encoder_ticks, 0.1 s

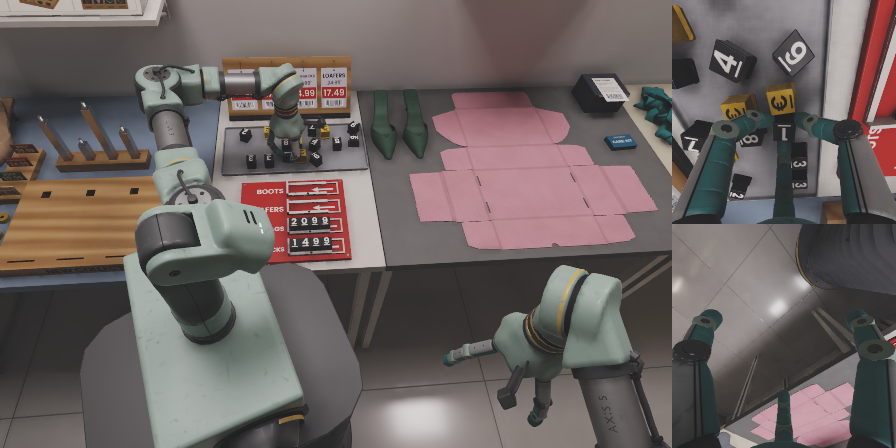R joints 106 41 -76 113 -120 136 116, 412 -184 255, 0 0 -100, 0 100 0, 142, tips 0 -82 147, 71 41 147, -71 41 147. L joints 88 95 -97 103 -122 98 -105, 317 573 33, 0 0 -100, 11 -99 0, 27, tips 0 22 146, 18 -10 147, -19 -11 146. Torso joints 312. Base. Camera 76 -242 915, 25 50 -83, 92 -39 4
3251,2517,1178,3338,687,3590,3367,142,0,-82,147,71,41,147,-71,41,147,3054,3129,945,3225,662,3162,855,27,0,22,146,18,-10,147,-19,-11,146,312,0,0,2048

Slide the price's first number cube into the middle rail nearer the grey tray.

3251,2518,1178,3339,687,3590,3367,142,0,-82,147,71,41,147,-71,41,147,3066,3133,985,3235,641,3232,817,12,0,17,144,10,-6,143,-11,-6,143,312,0,0,2048
